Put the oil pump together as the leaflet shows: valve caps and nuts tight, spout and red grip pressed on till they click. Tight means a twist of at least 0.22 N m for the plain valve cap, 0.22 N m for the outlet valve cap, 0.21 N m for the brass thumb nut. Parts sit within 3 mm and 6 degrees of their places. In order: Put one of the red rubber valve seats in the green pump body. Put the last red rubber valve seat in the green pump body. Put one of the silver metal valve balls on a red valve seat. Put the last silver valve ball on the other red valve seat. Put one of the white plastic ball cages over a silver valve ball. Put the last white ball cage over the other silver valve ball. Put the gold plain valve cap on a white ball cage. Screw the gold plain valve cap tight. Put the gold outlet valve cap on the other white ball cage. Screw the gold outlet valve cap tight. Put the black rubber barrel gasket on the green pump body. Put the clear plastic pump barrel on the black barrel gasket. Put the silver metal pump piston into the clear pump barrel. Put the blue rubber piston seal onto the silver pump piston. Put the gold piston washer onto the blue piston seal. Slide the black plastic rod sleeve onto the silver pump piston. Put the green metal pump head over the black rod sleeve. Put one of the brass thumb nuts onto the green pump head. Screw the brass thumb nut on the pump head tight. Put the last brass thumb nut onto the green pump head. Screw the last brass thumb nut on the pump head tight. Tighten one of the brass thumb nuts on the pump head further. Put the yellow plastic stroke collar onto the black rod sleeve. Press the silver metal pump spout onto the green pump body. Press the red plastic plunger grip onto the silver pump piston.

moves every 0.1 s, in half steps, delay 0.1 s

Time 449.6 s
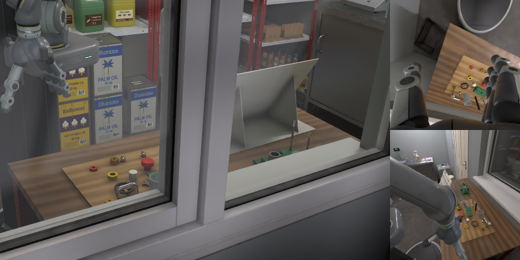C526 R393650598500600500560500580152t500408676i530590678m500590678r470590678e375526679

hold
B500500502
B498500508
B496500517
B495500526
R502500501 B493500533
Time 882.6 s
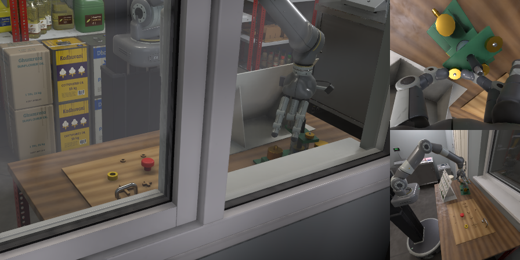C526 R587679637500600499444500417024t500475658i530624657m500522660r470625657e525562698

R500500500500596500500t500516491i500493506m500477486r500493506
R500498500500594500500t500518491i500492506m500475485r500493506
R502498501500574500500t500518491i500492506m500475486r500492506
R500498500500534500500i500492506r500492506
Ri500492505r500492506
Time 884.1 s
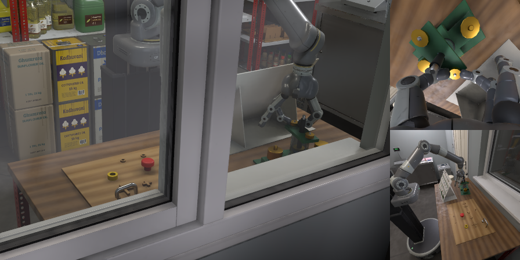C526 R587679637500600500408500538019t500478657i530597676m500520659r470595676e533564706

hold
hold
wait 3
R502498501500522500500t500508496m500486494
R502498501500532500500t500499500m500499500
R502498501500484500500t500498500m500501500
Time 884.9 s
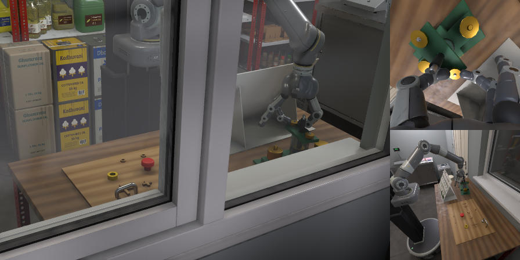C526 R587679637500600500411500546020t500477657i530597676m500521660r470595676e534564707

R500500500500424500500t500497500m500502500
R500500500500396500500t500497500m500502499
R500500500500392500500
R500500500500392500500t500498500
R498500499500392500500
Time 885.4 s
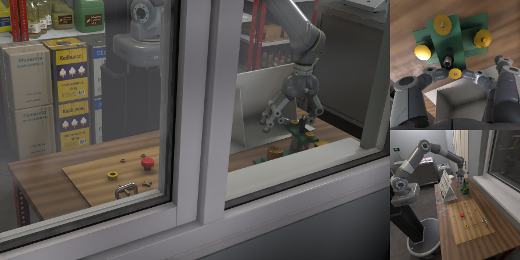C526 R587679637500600500404500471027t500474657i530597676m500524660r470595677e528562701

R498498499500392500500i500505497r500506497
R498498499500400500500i500514492m500501500r500516491
R500500500502438501500i500516490r500518490
R500502500502480501500i500516490r500516490
Ri500513490m500501501r500513490
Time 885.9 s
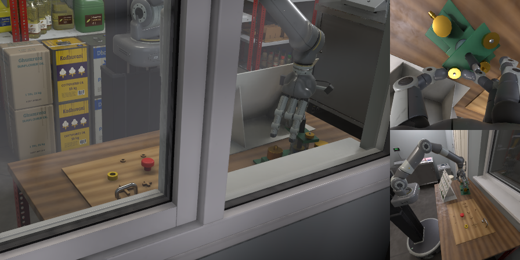C526 R587679637500600500454500411028t500473657i530611668m500525659r470610668e524562696

Ri500510492r500511492
Rr500508493
Ri500503497r500505496
Ri500505496r500503498
R498500499
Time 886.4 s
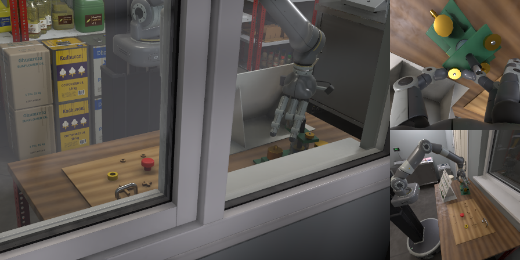C526 R587679637500600500454500411029t500473657i530618663m500526660r470623658e524562696

Ri500503497
Ri500505496
R500500500i500505496r500501499
Ri500505496r500502498
R500500500500488500500t500505501i500503497m500495500r500502498
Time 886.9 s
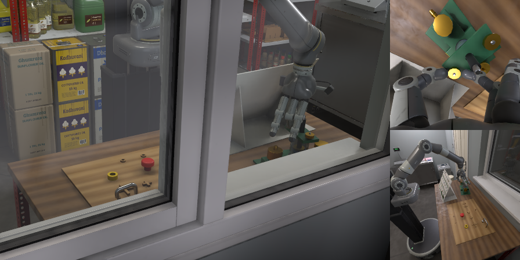C526 R587679637500600500454500411029t500473657i530623659m500526660r470623659e524562696

R500500500500468500500i500501499
R500500500500490500500m500495500
R498500499500544500500t500498500m500495500
R498500499500582500500t500505497i500501499m500490495r500500499
R500500500500596500500t500512493i500497502m500481489r500497502e513502517
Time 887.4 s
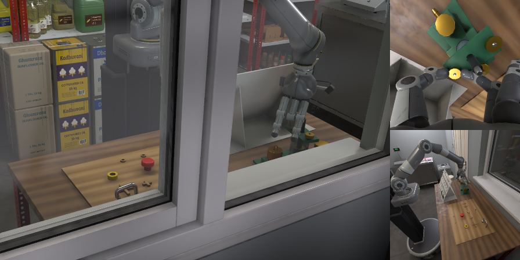C526 R587679637500600500444500417024t500474659i530623659m500521661r470622659e525562698

R500500500500596500500t500519489i500493506m500474482r500494505
R499500502500596500500t500517490i500492506m500474484r500494505
R500498500498574499500t500517491i500494505r500495504
R501498498498534499500i500495504m500475486r500496503
Ri500493504r500496503
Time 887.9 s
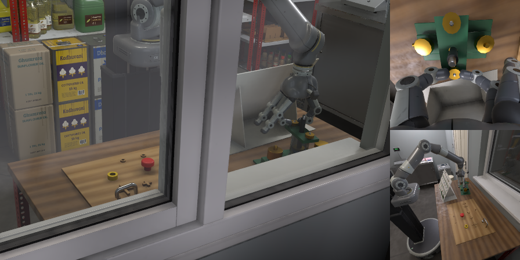C526 R587679637500600500402500482019t500477657i530612667m500519658r470612667e529563702

Ri500496503
hold
R500498500500518500500
R500498500500548500500
R500498500500568500500
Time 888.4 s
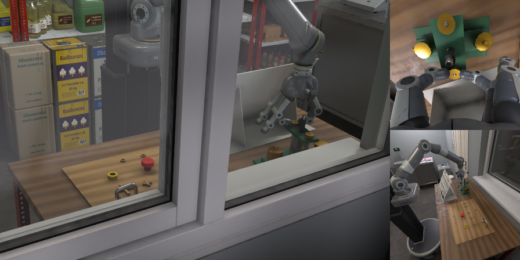C526 R587679637500600500400500492019t500477657i530607671m500519659r470609670e530563703

R500498500500576500500
R500498500500560500500
R500500500500528500500
hold
hold
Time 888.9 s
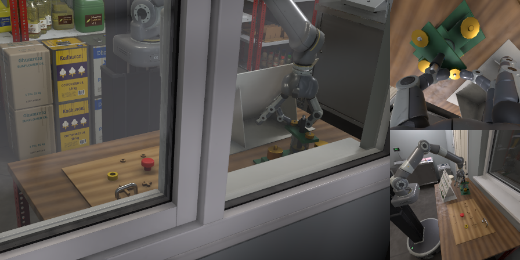C526 R587679637500600499407500538019t500477657i530608671m500520659r470609670e533564706

R500500500500522500500t500512494m500479490r500499501
R500500500500532500500t500504498m500492497r500499500
R500500500502484501500t500499500m500500501r500501500
R500500500502424501500t500498500m500501500
R501500498500396500500t500497500m500502500r500502499
